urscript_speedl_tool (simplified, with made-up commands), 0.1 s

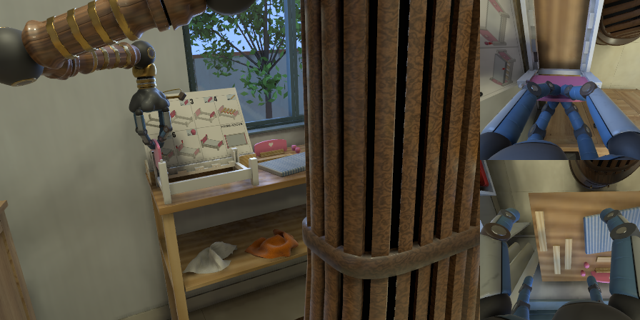R 420 201 1336, 0 100 0, -91 0 42, 195, tips 0 -110 179, 109 0 179, 0 109 179, -109 0 179. L -297 205 1053, 0 100 -1, 93 -1 -37, 8, tips 0 14 178, 12 2 176, -1 -14 177, -14 -2 178. Base. Camera 1144, -2 26 97, 100 8 0

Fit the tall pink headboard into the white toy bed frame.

right: speedl(in_tool([0.000, 0.000, 0.000, 0.00, 0.00, 0.00]), a=5)
right: rq_move(0)
right: set_thumb([0.000, 0.000, 0.000])
right: set_index([0.000, 0.000, 0.000])
right: set_middle([0.000, 0.000, 0.000])
right: set_ring([0.000, 0.000, 0.000])
left: speedl(in_tool([0.000, 0.001, 0.022, 0.00, 0.00, 0.00]), a=5)
left: rq_move(255)
left: set_thumb([0.000, 0.000, 0.000])
left: set_index([0.000, 0.000, 0.000])
left: set_middle([0.000, 0.000, 0.000])
left: set_ring([0.000, 0.000, 0.000])
set_base([0.000, 0.000, 0.00])
